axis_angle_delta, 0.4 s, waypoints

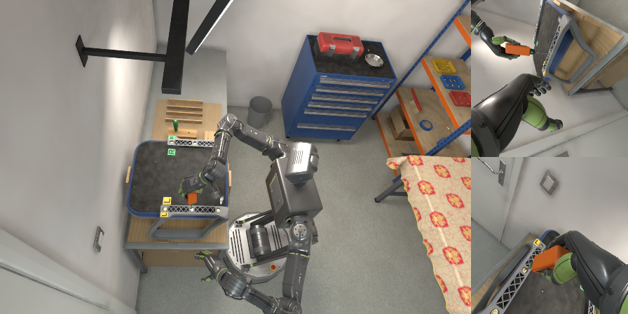R 512 -2 1224, -1 0 -100, 100 3 -1, 36, tips 10 21 124, 22 70 125, 5 74 125, -13 66 121, -27 68 109. L 487 305 1166, 58 0 -81, 2 100 1, 73, tips 15 -3 125, 21 -91 126, 4 -91 125, -13 -91 122, -27 -92 108. Base. Camera 567 560 2486, -19 -50 -84, -98 15 13

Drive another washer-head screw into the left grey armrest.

right position: 0.0 -0.1 -1.2; rotation: -0.39 0.83 -0.39 1.2; gripper: 2.1; thumb: 0.9 4.3 -1.8; index: -0.1 -2.3 -0.8; middle: 0.0 -1.5 -0.4; ring: 0.2 -0.7 -0.2; little: 0.0 0.0 0.0
left position: 0.1 0.0 0.0; rotation: 0.80 0.59 0.11 0.1; gripper: 7.3; thumb: 0.0 0.1 0.0; index: 0.0 0.0 0.0; middle: 0.0 0.0 0.0; ring: 0.0 0.1 0.0; little: 0.0 0.0 0.0
base: 0.0 0.0 0.0
